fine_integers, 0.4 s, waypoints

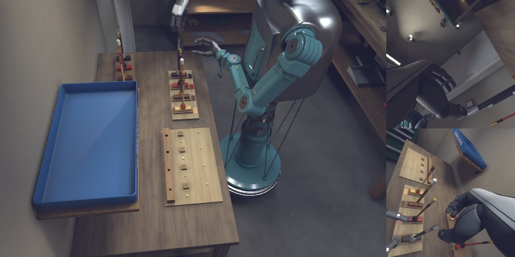R 431 -208 314, 0 0 -100, 59 81 0, 39, tips 15 20 124, 24 74 125, 7 74 125. L 351 -210 204, 97 -26 0, 26 96 -11, 44, tips 15 -7 125, 22 -67 125, 5 -66 123. Base. Camera 536 1050 1104, -10 -63 -77, -99 11 4
43083,-20765,31395,-9687,-29854,35,3918,1502,2006,12396,2412,7426,12538,663,7422,12514,35141,-20980,20423,1178,15740,-2934,4434,1538,-703,12459,2195,-6694,12451,541,-6580,12260,0,0,0

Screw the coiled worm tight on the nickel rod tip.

41282,-20775,34192,-9679,-29831,58,5704,1505,1052,12389,2411,8253,12532,661,8282,12507,33337,-20959,21093,1176,15746,-2936,5672,1558,-1107,12429,2095,-8294,12551,441,-8280,12561,-1,18,0
